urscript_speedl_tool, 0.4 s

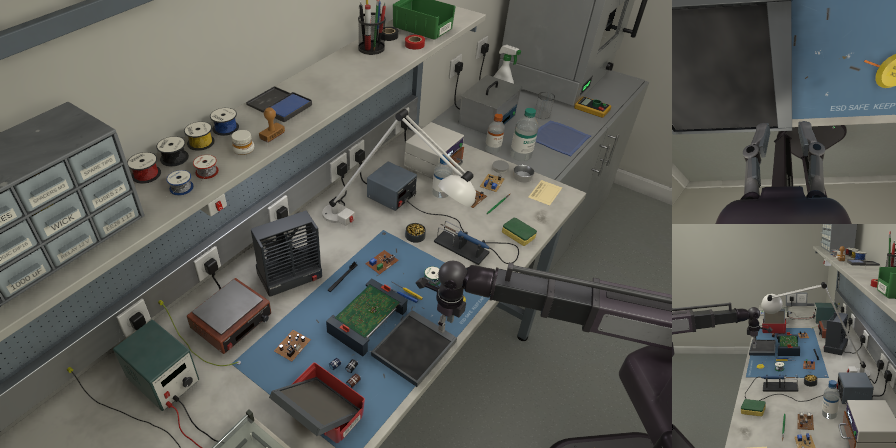R 260 1296 1004, 0 100 0, 65 0 76, 32. Camera 2223, -2 67 74, 100 3 0

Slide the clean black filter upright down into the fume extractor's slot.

speedl(in_tool([0.000, -0.001, 0.046, 0.00, 0.00, 0.00]), a=5)
rq_move(138)
